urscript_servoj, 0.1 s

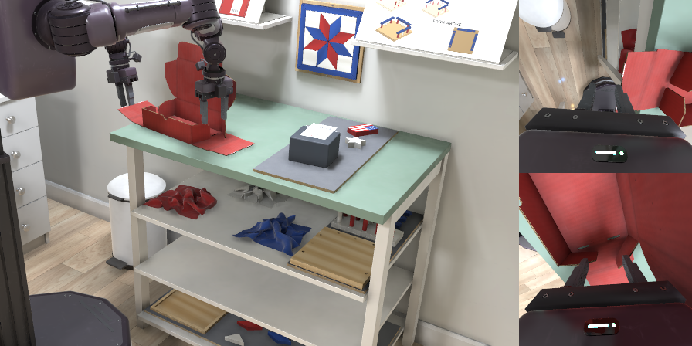R joints 98 18 -118 72 -68 14 60, 570 -121 74, 1 -1 -100, 100 -9 1, 62. L joints 90 54 -112 88 -59 10 133, 508 277 27, 2 -22 -97, 13 -97 22, 34. Torso joints 743. Base. Camera -592 -1503 730, 64 64 -42, 72 -69 4
servoj([1.7071, 0.3127, -2.0520, 1.2544, -1.1853, 0.2430, 1.0556]) # right
rq_move(112) # right
servoj([1.5665, 0.9441, -1.9577, 1.5377, -1.0350, 0.1802, 2.3159]) # left
rq_move(176) # left
set_torso([0.743])
set_base([0.000, 0.000, 0.0000])

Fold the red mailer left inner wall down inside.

servoj([1.6920, 0.3051, -2.0574, 1.2379, -1.1766, 0.2546, 1.0429]) # right
rq_move(110) # right
servoj([1.5217, 1.0324, -1.8966, 1.5450, -0.9200, 0.3412, 2.2644]) # left
rq_move(174) # left
